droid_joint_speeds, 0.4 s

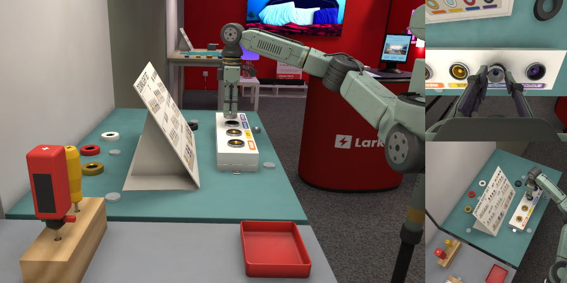R joints 85 105 -80 66 100 -105 -17, 608 -475 116, 0 1 -100, 0 -100 -1, 34. Torso joints 604. Base. Camera 677 686 413, -1 -94 -34, -100 0 3

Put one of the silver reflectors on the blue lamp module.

[0.00, 0.00, 0.00, -0.02, -0.01, 0.00, -0.02, 0.76, 0.000, 0.000, 0.000, 0.000]
